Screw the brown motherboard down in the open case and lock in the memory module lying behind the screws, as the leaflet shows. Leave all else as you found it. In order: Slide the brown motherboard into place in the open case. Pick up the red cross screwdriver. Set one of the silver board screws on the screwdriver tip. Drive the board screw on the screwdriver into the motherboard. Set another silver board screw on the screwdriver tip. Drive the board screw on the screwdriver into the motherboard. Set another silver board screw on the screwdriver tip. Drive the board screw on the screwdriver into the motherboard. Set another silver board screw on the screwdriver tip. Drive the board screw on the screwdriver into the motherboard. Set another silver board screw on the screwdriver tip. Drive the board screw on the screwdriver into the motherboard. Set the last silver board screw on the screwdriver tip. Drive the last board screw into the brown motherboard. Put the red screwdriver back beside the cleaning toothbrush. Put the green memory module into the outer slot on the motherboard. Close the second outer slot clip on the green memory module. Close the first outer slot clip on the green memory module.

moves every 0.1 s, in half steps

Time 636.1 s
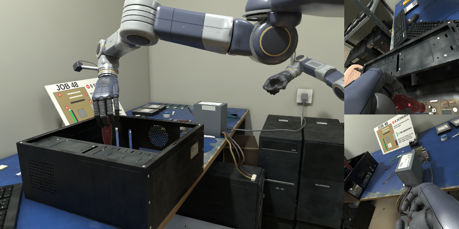C513 R617549560470549418414522545007t517531606i518563608m506544574r490540566l479539559e676540519 L449555456507600504500496600023t515471624i520433625m504433625r487438621l472435609e485484417

L501502498
L499506497e503494508
L501506498e502490513
L501502498501500503500e502490510
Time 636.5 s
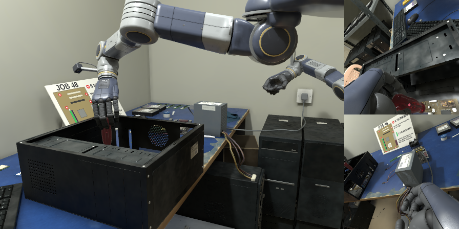C513 R617549560470549418414522545007t517531606i518563608m506544574r490540566l479539559e676540519 L449556456507600504501496600023t515471624i520433625m504433625r487438621l472435609e486483418

L501502498e500500504
L502502496e499502506
Le500502504
L503498499
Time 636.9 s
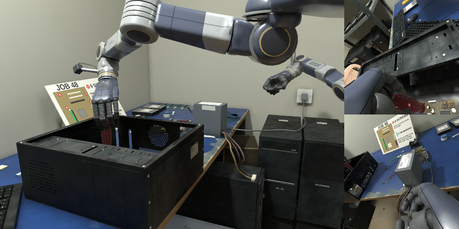C513 R617549560470549418414522545007t517531606i518563608m506544574r490540566l479539559e676540519 L449557456506600504501496600023t515471624i520433625m504433625r487438621l472435609e486483418

hold
hold
hold
L504498497
hold
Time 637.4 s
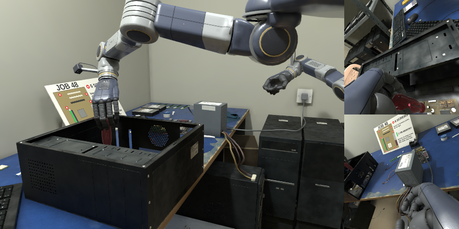C513 R617549560470549418414522545007t517531606i518563608m506544574r490540566l479539559e676540519 L449557456506600504501496600023t515471624i520433625m504433625r487438621l472435609e486483418

L504500497
hold
hold
hold
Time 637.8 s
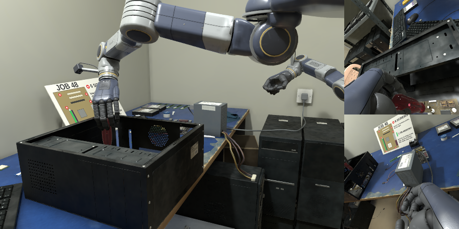C513 R617549560470549418414522545007t517531606i518563608m506544574r490540566l479539559e676540519 L449557456506600504501496600023t515471624i520433625m504433625r487438621l472435609e486483418

L502500501500538500500
L504502502498574499500e501494467
L504502500499586502500
L503502499500588500500e505496444
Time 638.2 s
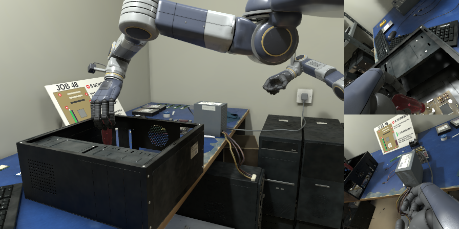C513 R617549560470549418414522545007t517531606i518563608m506544574r490540566l479539559e676540519 L449557456506600500543497590023t515471624i520434625m504433625r487438621l472435609e486481412

L503500499500588500500
L503500499500586500500
L503502499500588500500e515498431
L503502499502588501500e518516422
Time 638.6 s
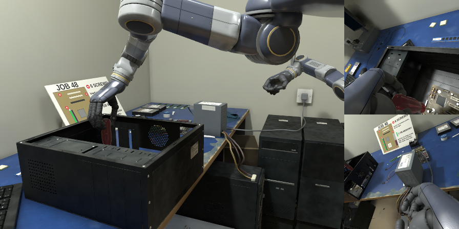C513 R617549560470549418414522545007t517531606i518563608m506544574r490540566l479539559e676540519 L449557456506600496590497543023t514471624i520434625m504433625r487438621l472435609e489479397

L505500498502586501500
L505500496500586500500
L504502497500586500500e532500433
L504502497502584501500
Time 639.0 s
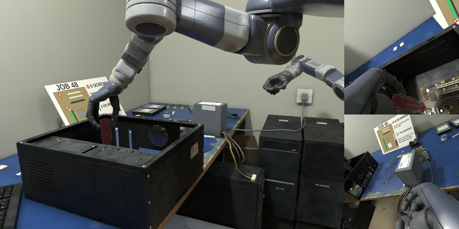C513 R617549560470549418414522545007t517531606i518563608m506544574r490540566l479539559e676540519 L450557456502600493598497478023t514471624i520434625m504433625r487438621l472435609e495481380

L505500496502578501500e530504450
L503502495501570498500e523490469
L500502496501566498500e515486483
L500500496500564500500
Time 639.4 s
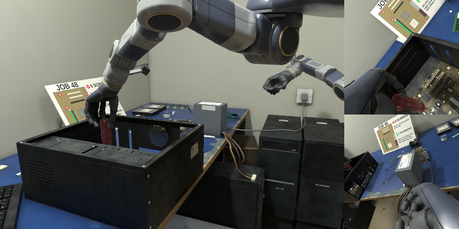C513 R617549560470549418414522545007t517531606i518563608m506544574r490540566l479539559e676540519 L451557456498600493570496429023t514471624i520434625m504433625r487438621l472435609e501479373

L500500496500560500500
L500500496501564498500e500566482
L501500494500572500500
L500500496500578500500
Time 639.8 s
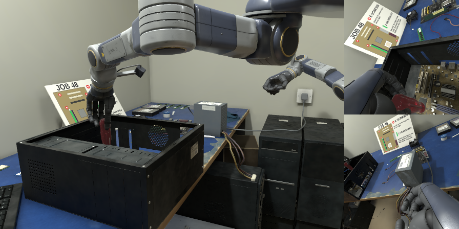C513 R617549560470549418414522545007t517531606i518563608m506544574r490540566l479539559e676540519 L450557455495600495528497404023t514471624i520434625m504433625r487438621l472435609e501493369

L502500496500582500500e473558534
L502500496500586500500
L501500498499588502500e460518563
L501500498499588502500
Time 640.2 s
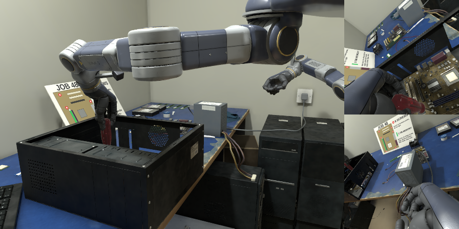C513 R617549560470549418414522545007t517531606i518563608m506544574r490540566l479539559e676540519 L450557455494600500464497407023t514471624i520434625m504432625r487438621l472435609e495502378

L500500496499586502500e461496579
L500500496499586502500
L499500497497588501500
L498500499497588501500
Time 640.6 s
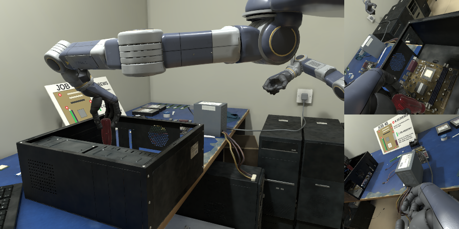C513 R617549560470549418414522545007t517531606i518563608m506544574r490540566l479539559e676540519 L450557455494600504414498449023t514471624i520434625m504432625r487438621l472435609e487502396

L498500499499588502500e480482598
L499500497499574502500t505462482
L499500497496538503500
hold
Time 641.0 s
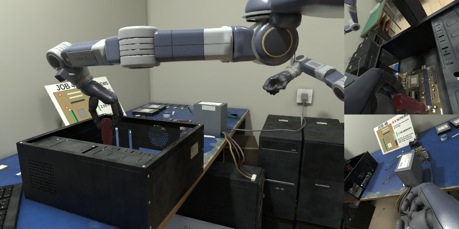C513 R617549560470549418414522545007t517531606i518563608m506544574r490540566l479539559e676540519 L450557455497600507400498496023t514471624i520434625m504432625r487438621l472435609e485499411

hold
L502500496
hold
hold
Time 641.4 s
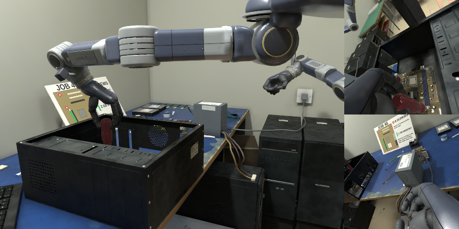C513 R617549560470549418414522545007t517531606i518563608m506544574r490540566l479539559e676540519 L450557455497600506400497497023t514471624i520433625m504432625r487438621l472435609e485499411

hold
Le499512506
hold
hold
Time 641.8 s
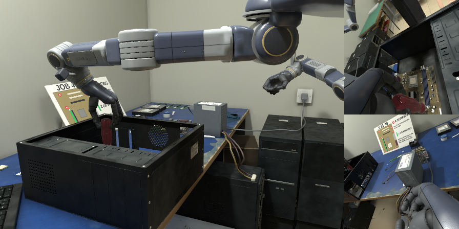C513 R617549560470549418414522545007t517531606i518563608m506544574r490540566l479539559e676540519 L449557455497600506400497497023t514471624i520433625m504432625r487438621l472435609e485500411

L499498497
L494496499
L496494500
L501494498
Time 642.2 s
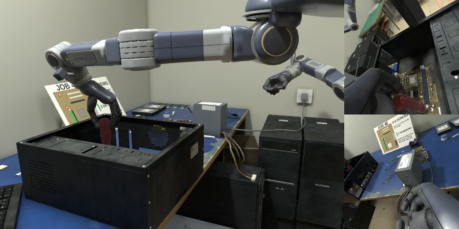C513 R617549560470549418414522545007t517531606i518563608m506544574r490540566l479539559e676540519 L448557455497600506400497497023t515471624i520433625m504432625r487438621l472435609e485500412

L504490497
Re498498504 L504486497501496503500e500484500
Re498498504 L505482498501462503500e503482463
L510478498500422500500e510492420
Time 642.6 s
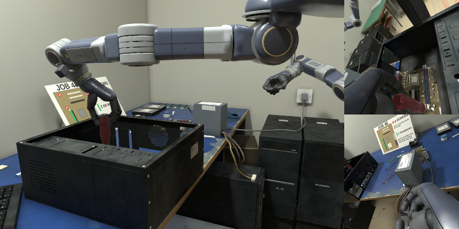C513 R617549560470549418414522545007t517531606i518563608m506544574r490540566l479539559e676540519 L449554455495600505401496485023t515471624i520433625m504432625r487438621l472435609e485498408

L511474497501402498500e520498397
L508474497503398499500e531506392
L507482499503398499500e537510400
L505492503503398499500e540504410
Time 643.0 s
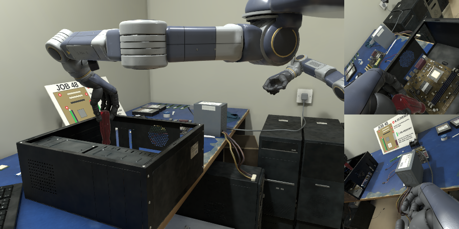C513 R617548559470549418414522545007t517531606i518563608m506544574r490540566l479539559e676540519 L450550454493600500439496421023t515471624i520433625m504432625r487438621l472435609e491498385

L504496505502396501500e543494417
L504498502502398501500e542478432
L504496502504404502500
L504496502504410502500e529436470
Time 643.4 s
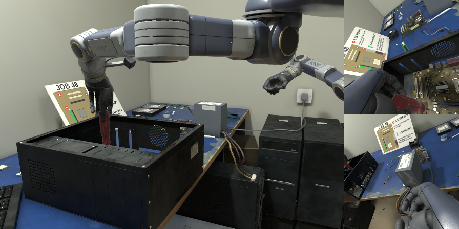C513 R617549560470549418414522545007t517531606i518563608m506544574r490540566l479539559e676540519 L450550455494600495510496401023t515471624i520433625m504432625r487438621l472435609e500493370

L504496502502418501500
L504498502502428501500e509430509
L503498504503432499500e499466511
L502498501503432499500e492486516
